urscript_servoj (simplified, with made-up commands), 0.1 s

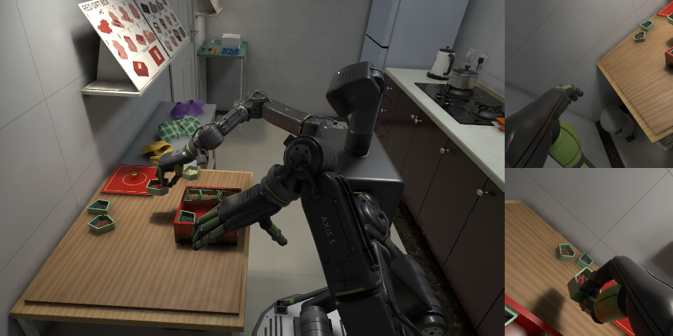R joints 96 40 -95 108 47 -67 72, 568 -116 142, 23 2 -97, 97 11 23, 0, tips 15 38 124, 23 51 125, 6 53 124, -10 41 58, -21 40 53. L joints 127 81 -68 125 103 -108 46, 302 330 343, -1 1 -100, -100 0 1, 96, tips 15 30 113, 21 -123 113, 4 -124 114, -12 -124 110, -29 -119 91. Torso joints 336. Base. Camera 282 786 798, 1 -84 -54, -100 -4 4
right: servoj([1.6839, 0.7048, -1.6624, 1.8871, 0.8230, -1.1627, 1.2603])
right: rq_move(255)
right: set_thumb([0.015, 0.038, 0.124])
right: set_index([0.023, 0.051, 0.125])
right: set_middle([0.006, 0.053, 0.124])
right: set_ring([-0.010, 0.041, 0.058])
right: set_little([-0.021, 0.040, 0.053])
left: servoj([2.2226, 1.4115, -1.1928, 2.1846, 1.8023, -1.8927, 0.8047])
left: rq_move(0)
left: set_thumb([0.015, 0.030, 0.113])
left: set_index([0.021, -0.123, 0.113])
left: set_middle([0.004, -0.124, 0.114])
left: set_ring([-0.012, -0.124, 0.110])
left: set_little([-0.029, -0.119, 0.091])
set_torso([0.336])
set_base([0.000, 0.000, 0.0000])

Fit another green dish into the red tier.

right: servoj([1.6977, 0.7290, -1.6622, 2.1053, 0.7999, -1.2785, 1.3744])
right: set_thumb([0.016, 0.049, 0.120])
right: set_index([0.021, 0.044, 0.122])
right: set_middle([0.006, 0.047, 0.121])
right: set_ring([-0.010, 0.041, 0.057])
right: set_little([-0.021, 0.041, 0.051])
left: servoj([2.2220, 1.4110, -1.1933, 2.1846, 1.8012, -1.8921, 0.8044])
left: set_middle([0.004, -0.123, 0.115])
left: set_ring([-0.013, -0.124, 0.111])
left: set_little([-0.029, -0.120, 0.090])
set_base([0.000, 0.000, 0.0001])
